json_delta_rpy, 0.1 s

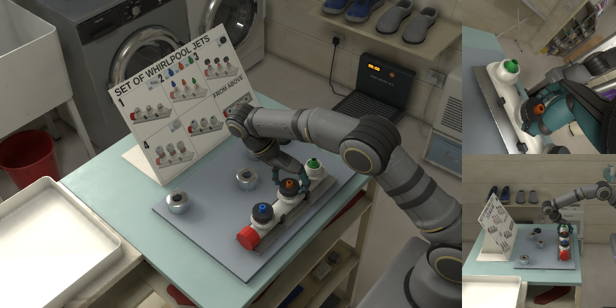R 464 -5 944, 0 0 -100, -94 -34 0, 49, tips 14 9 104, 18 71 105, 3 71 105. Base. Camera -15 642 1849, 51 -49 -70, -73 -68 -6

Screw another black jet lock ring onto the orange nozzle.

{"arm": {"rotation": {"roll": 0.1, "pitch": 0.1, "yaw": 11.2}, "grip": 0.70, "thumb": {"thumb_x": 0.0, "thumb_y": -1.7, "thumb_z": 0.0}}}
